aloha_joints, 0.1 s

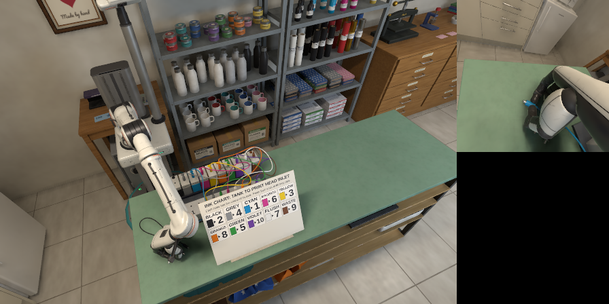R joints -11 64 55 -53 98 119, 737 33 851, 16 5 -99, -61 -78 -13, 0, tips 25 52 154, 27 79 157, 9 62 90, -14 59 80, -31 59 73. Torso joints 584. Base. Camera 1255 184 1960, -66 20 -73, 36 93 -7
[-0.195, 1.125, 0.956, -0.917, 1.710, 2.070, 0.00, 0.025, 0.052, 0.154, 0.027, 0.079, 0.157, 0.009, 0.062, 0.090, -0.014, 0.059, 0.080, -0.031, 0.059, 0.073, 0.584, 0.000, 0.000, 0.000]

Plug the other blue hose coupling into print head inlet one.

[-0.193, 1.094, 0.964, -0.928, 1.737, 2.047, 0.00, 0.028, 0.075, 0.142, 0.030, 0.057, 0.143, 0.009, 0.064, 0.089, -0.014, 0.061, 0.079, -0.031, 0.060, 0.072, 0.584, 0.000, 0.000, 0.000]
